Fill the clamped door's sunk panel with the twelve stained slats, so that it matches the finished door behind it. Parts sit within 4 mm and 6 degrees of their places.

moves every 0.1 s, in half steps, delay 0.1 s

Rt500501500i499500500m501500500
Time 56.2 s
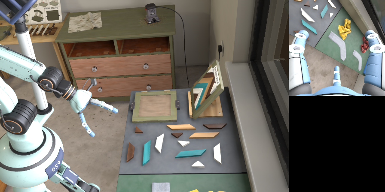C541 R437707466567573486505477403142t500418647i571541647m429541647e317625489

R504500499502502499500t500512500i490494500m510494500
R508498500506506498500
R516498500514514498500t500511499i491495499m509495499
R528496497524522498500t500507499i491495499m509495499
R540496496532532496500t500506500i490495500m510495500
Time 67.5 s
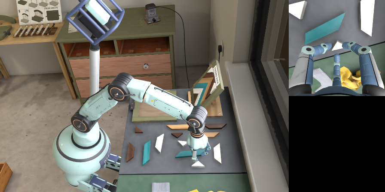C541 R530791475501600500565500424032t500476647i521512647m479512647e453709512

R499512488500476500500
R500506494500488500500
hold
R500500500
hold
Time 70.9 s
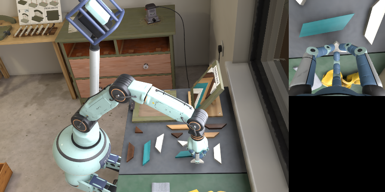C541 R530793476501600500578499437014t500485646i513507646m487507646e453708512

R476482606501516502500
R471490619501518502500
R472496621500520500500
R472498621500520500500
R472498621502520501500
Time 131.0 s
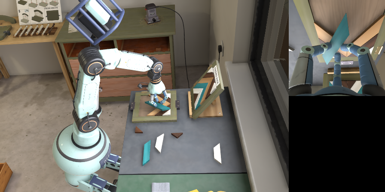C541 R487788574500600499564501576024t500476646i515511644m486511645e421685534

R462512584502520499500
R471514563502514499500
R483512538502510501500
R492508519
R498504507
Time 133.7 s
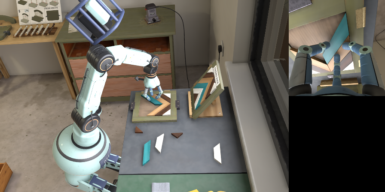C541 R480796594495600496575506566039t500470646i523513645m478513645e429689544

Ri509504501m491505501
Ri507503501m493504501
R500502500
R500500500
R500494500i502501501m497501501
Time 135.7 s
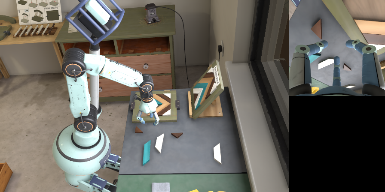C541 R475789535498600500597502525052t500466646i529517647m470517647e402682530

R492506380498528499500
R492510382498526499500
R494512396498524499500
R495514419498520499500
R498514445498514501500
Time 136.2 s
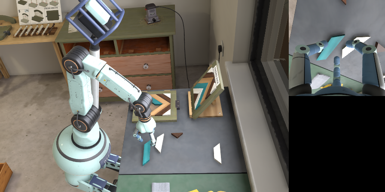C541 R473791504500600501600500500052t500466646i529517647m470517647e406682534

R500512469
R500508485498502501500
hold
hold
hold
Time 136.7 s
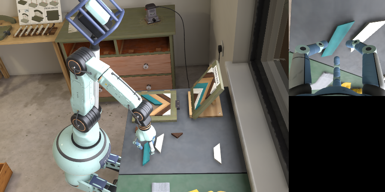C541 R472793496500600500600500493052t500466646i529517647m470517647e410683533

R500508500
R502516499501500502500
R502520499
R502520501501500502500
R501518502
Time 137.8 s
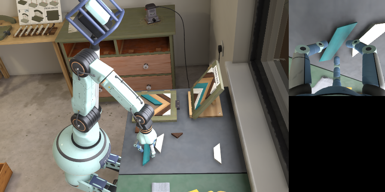C541 R472799496498600500600502493052t500466646i529517647m470517647e414684530

Rt500512500i490494499m510494499
Rt500504499i494496498m506497498
Rt500507497i491494496m509494496
Rm509495496
Ri493495497m507495497
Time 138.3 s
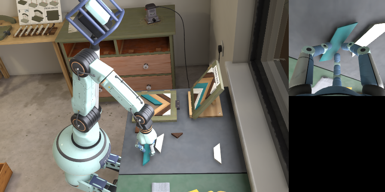C541 R472799496498600500600502493026t500477647i516511646m483511645e414684530

hold
hold
hold
R500496500
R500490500
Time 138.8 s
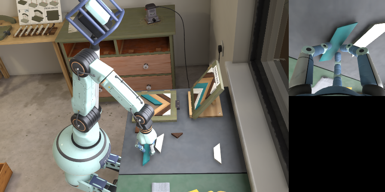C541 R472799496498600500600502493022t500476647i513510645m487511644e414684530

R502478506
R500464516500504500500
R501458535500512500500
R503462557500518500500
R505474583500526500500
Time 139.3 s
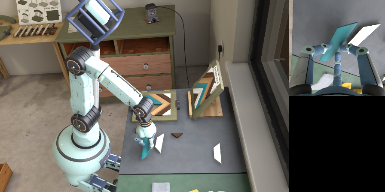C541 R473791501499600500599501487022t500476647i513510645m487510644e408682533

R505484606500534500500
R507490620500538500500
R507496622499538498500
R505502623501538498500
R505502623501540498500
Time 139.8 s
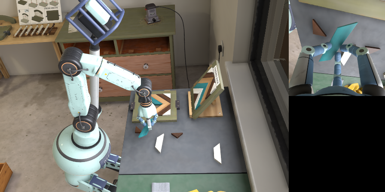C541 R475788531499600499590500457022t500476647i513510645m487510644e400681531

R508506624502540499500
R507510620502538499500
R506512604502532499500
R505512581502526499500
R504512555502518499500
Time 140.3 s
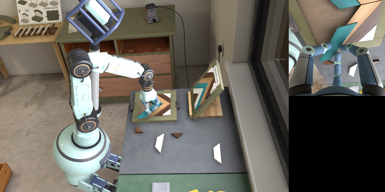C541 R476790561500600499571499429022t500476647i513510645m487510644e408683528

R502510531502510499500
R500506515
hold
hold
hold
R501506498507500504500
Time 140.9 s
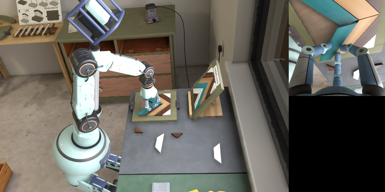C541 R477791568500600499566500425022t500476647i513510645m487510644e413683530

R505512495510500506500
R505514495507500504500
R501512498
R504506501
R509504504
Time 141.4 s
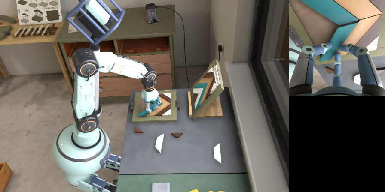C541 R477794567497600505566506425022t500476647i513510645m487510644e414684531

hold
R502502501
R500502500
R500504500
R500504500
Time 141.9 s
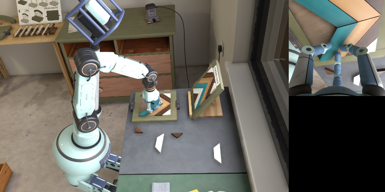C541 R479795567497600505566506425022t500476647i513510645m487510644e416684532

R500504500
hold
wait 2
Rt500506497i500497499m500497499
Rt500500499i507501501m493501501
Rt500492500i514505502m486505502
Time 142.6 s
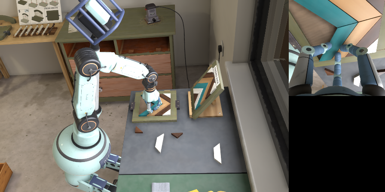C541 R479796567497600505566506425022t500476647i513510645m487510644e416684532

Rt500490500i516506502m484506502
Ri513506501
Ri510505501m491505501
Ri507504501m493504501
Ri506503501m494503501
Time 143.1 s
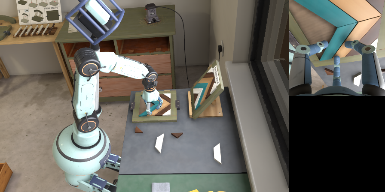C541 R479795567497600505566505425049t500467646i528516646m473516646e416684532

R500500500
R500498500
R500494500i502501501
R500488500i499499500m501500500
R505484495i497498500m503499500
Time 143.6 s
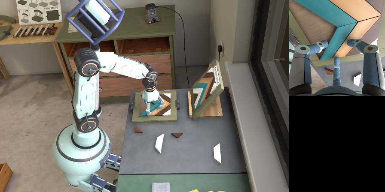C541 R479795567497600505566506425057t500466646i533519647m467519647e416684531

R513482488500496500500i496498499
R526484475500492500500
R541488458500490500500m501499500
R559492441498486499500i499500500
R577494424498480499500
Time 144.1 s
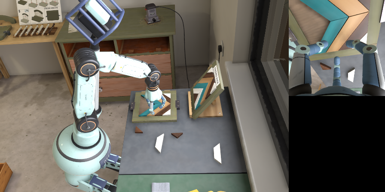C541 R484790562497600505569506428052t500466646i530517646m470518647e416684531

R586496416498478499500
R589498413498478499500
R590500410498476499500
R588502411498476499500
R588502411497476497500
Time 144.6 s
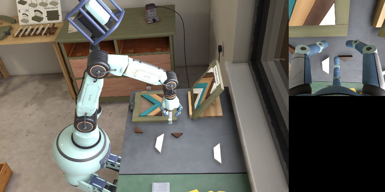C541 R506789539497600503582504444052t500466646i529517646m470517647e430689532

R591500412497476497500
R591500412497478497500
R589502413497478497500
R588502411499476496500
R590502410499476498500
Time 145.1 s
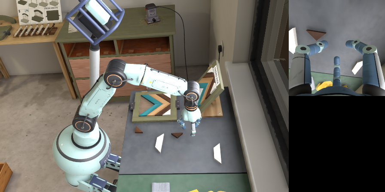C541 R530789515498600501593502463052t500466646i529517646m470517647e449701526

R589506413498478499500
R587510415497478497500
R577514424499480496500
R559516441499484498500
R540516463498490499500
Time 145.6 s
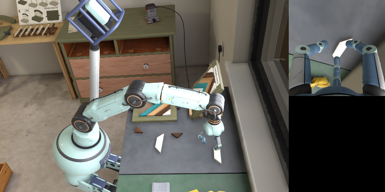C541 R552791491499600501598501483052t500466646i529517646m470517647e469727515

R524512481
R512506491499498498500
hold
hold
hold
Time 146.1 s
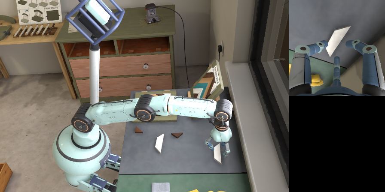C541 R558793485500600500599500488052t500466646i529517646m470517647e476742512

hold
R501508502
R501518504
R501522504499500502500
R499522502
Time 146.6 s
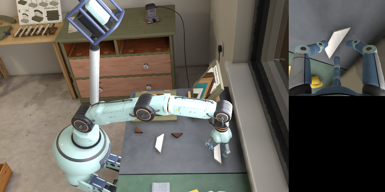C541 R558796486500600500599500488052t500466646i529517646m470517647e476741512

R500518500
R500510500
R500506500
R500502500
hold
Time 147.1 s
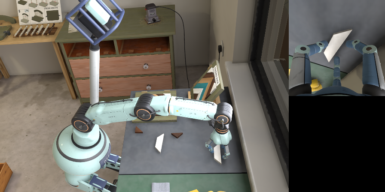C541 R558799486499600499599501488052t500466646i529517646m470517647e476741513

hold
Rt500511500i490494500m511494500
hold
Rt500511500i490494500m510494500
Rt500503499i496498498m505497498
Rt500505498i493496497m507495496
Ri494496497
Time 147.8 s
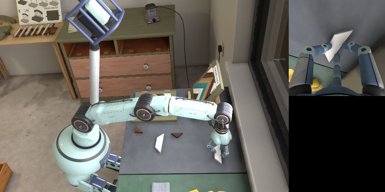C541 R558799486499600499599501488029t500477646i519512646m481511646e476741512

hold
hold
hold
hold
R500498500
R500492500
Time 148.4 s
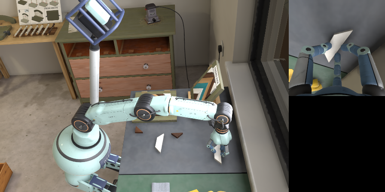C541 R558799486499600499599501488025t500477646i515511645m485511644e476741512

R497478503500498500500
R490462511500496500500
R478454526500494500500
R464460544500490500500
R446470564500486500500
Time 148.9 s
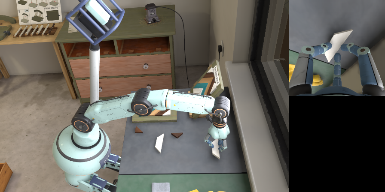C541 R555791490499600499600501491025t500476646i515511645m485511644e473734514

R430480580500482500500
R420488589502478499500
R419496593502478501500
R418502592501478502500
R418502592501478502500
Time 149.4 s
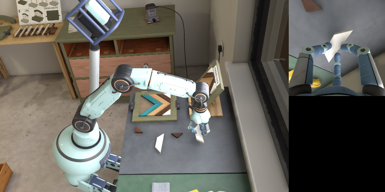C541 R536787513500600499600500510025t500476646i515511645m485511644e455706525

R419500593501480502500
R422500591501480502500
R422500591502478501500
R421500593502478501500
R422500591501480502500
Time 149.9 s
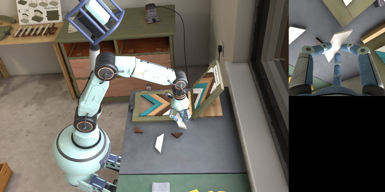C541 R515788538500600499596500530025t500476646i515511645m485511644e436692532

R422502591501480502500
R422500591502478501500
R420500591502478501500
R422500591501478502500
R423502592501480502500
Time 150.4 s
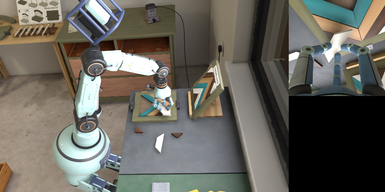C541 R493788563500600499588500548025t500476646i515511645m485511644e423686534

R424504590502480501500
R426508589502480501500
R437510576502482501500
R450512561502486501500
R465512540501490502500
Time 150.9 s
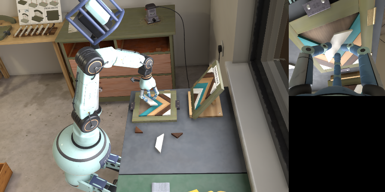C541 R474790586501600499578500563025t500476646i515511645m485511644e418685534

R481510523
R493506512501498502500
hold
hold
hold
R499506502501498502500
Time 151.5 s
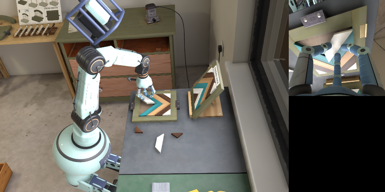C541 R471791591500600499575501566025t500476646i515511645m485511644e420685536

R495512505499498502500
R497514503
R500512500
R504506499
R506504500
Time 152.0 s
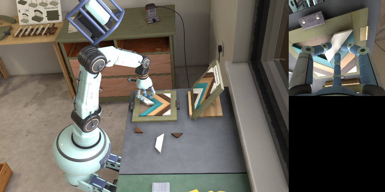C541 R470794591499600499575502566025t500476646i515511645m485511644e421685538

R504504501
R502506499
R500506500
R499504502
hold
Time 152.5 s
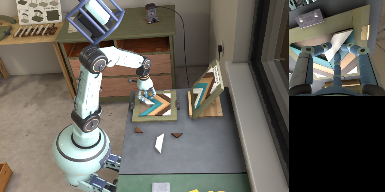C541 R471795591499600499575502566025t500476646i515511645m485511644e422686538

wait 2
Rt500504498i500498499m500498499
Rt500498499i506501501m495501501
Rt500492500i512505502m488505502
Rt500490500i513506502m486506502
Rt500492501
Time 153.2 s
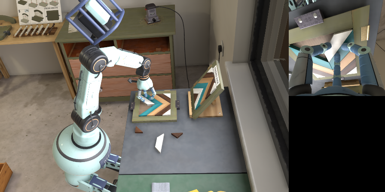C541 R471796592499600499575502566031t500474646i520512645m481512645e422686539

Ri507504501
Ri506503501
Rm498501501
R500500500i505502501m499500501
R500498500
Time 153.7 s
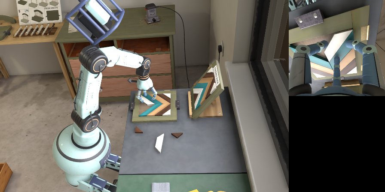C541 R471795591499600499575502566052t500466647i529517646m471517646e422686538

R500494500
R500488500i501500500m501500500
R501484496500502500500i498499500
R504482484500504500500i497499500
R508482467500510500500
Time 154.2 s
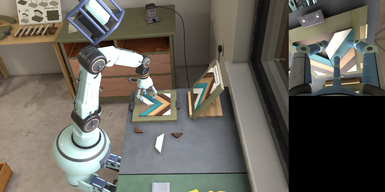C541 R471793591499600499575502566053t500466647i532518647m470517647e421685537

R513484445500518500500
R518490419500526500500
R523494397500534500500
R526496384500538500500
R525498382498538499500
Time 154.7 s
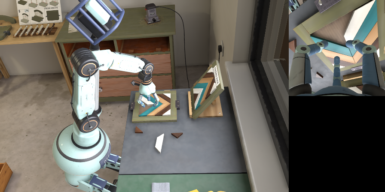C541 R476789570498600500588501547052t500466647i529517647m471517647e414684531

R525500382498538499500
R526500384498538499500
R527500383498538499500
R527502381498540499500
R527506381498540499500
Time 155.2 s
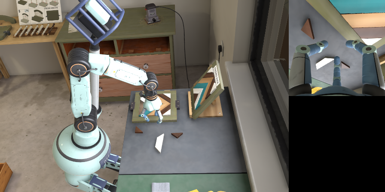C541 R482789538499600501599501513052t500466647i529517647m471517647e408682530

R526510384498538499500
R523512399498532501500
R517514423498524501500
R514514449498516499500
R507512471498510499500
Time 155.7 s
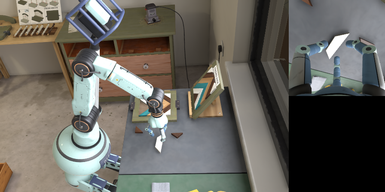C541 R488792512500600501599501484052t500466647i529517647m471517647e415684530

R503508487
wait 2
R500500500
hold
R502504499
R502512501
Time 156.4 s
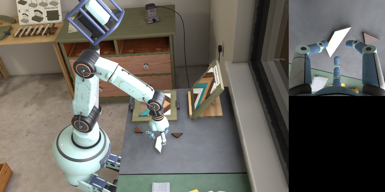C541 R488793509500600500598500481052t500466647i529517647m471517647e417685529

R501518502501500502500
R501522502
R502520501
R502514499
R500510500
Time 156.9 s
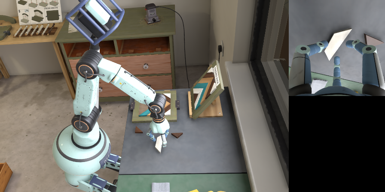C541 R489798510499600500598501481052t500466647i529517647m471517647e420686529

hold
hold
hold
Rt500512500i489493500m511493500
hold
Rt500509500i492495500m508495500
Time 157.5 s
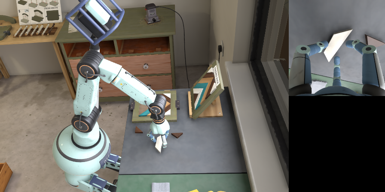C541 R489799510499600500598501481048t500468647i528516647m472516647e421686529

Rt500504499i494496498m506496498
Rt500505498i492495496m508495496
hold
hold
hold
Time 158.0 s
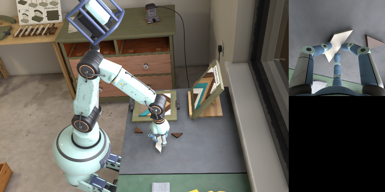C541 R489799510499600500598501481025t500477647i516511645m484511645e421686529

hold
hold
R500498500
R500490500
R499476504500502500500
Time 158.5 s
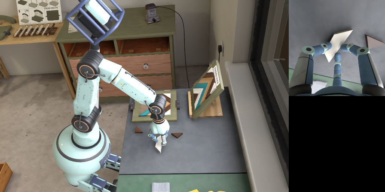C541 R489799510499600500598501481024t500477647i514511645m486511645e421686529

R495462514500504500500
R489458530500510500500
R483462548500516500500
R477472570500522500500
R468484591500528500500
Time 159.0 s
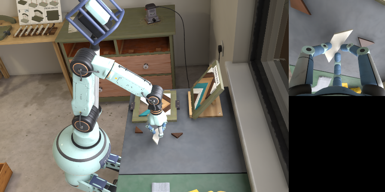C541 R486789518499600500596501472024t500477647i514511645m486511645e413684531

R464492600500530500500
R463496605500532500500
R465500604502532499500
R465502604502532499500
R463506605502534499500
